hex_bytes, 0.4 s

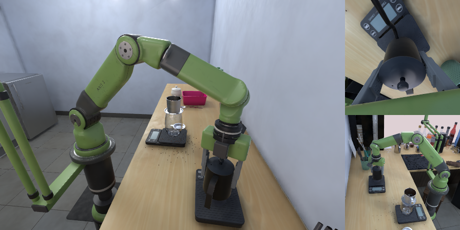R 127 351 335, -5 100 -8, 86 0 -52, 72. Camera 459, 0 43 90, 100 0 0

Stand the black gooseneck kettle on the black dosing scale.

80C82A94680080080065D
